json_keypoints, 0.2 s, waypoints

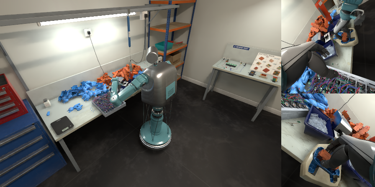R 442 33 55, 5 -2 -100, 100 -2 5, 33, tips 14 20 124, 21 68 126, 5 68 126. L 428 235 167, 1 0 -100, -68 74 0, 69, tips 15 -5 124, 21 -89 126, 4 -88 125. Base. Camera -698 1077 1110, 55 -60 -59, -74 -67 -1
{"right": {"points": [435.6, 34.9, 175.1, 415.9, 33.4, 53.8, 468.4, 32.4, 56.7], "thumb": [14.2, 20.1, 124.4], "index": [20.9, 67.8, 125.6], "middle": [4.5, 67.6, 125.6]}, "left": {"points": [427.8, 234.8, 287.2, 398.5, 267.5, 167.0, 458.4, 202.2, 167.4], "thumb": [15.4, -4.9, 124.4], "index": [21.0, -88.6, 125.6], "middle": [4.1, -88.4, 125.5]}, "base": [0.0, 0.0, 0.000]}

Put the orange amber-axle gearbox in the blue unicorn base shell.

{"right": {"points": [433.5, 32.7, 174.1, 421.5, 31.0, 53.2, 458.8, 30.4, 55.3], "thumb": [14.3, 22.7, 124.2], "index": [20.8, 66.1, 125.2], "middle": [4.7, 65.1, 124.8]}, "left": {"points": [427.7, 234.9, 287.2, 398.2, 267.7, 167.0, 458.4, 202.1, 167.3], "thumb": [15.5, -4.3, 124.4], "index": [21.0, -89.0, 125.6], "middle": [4.2, -88.6, 125.5]}, "base": [0.0, 0.2, 0.000]}
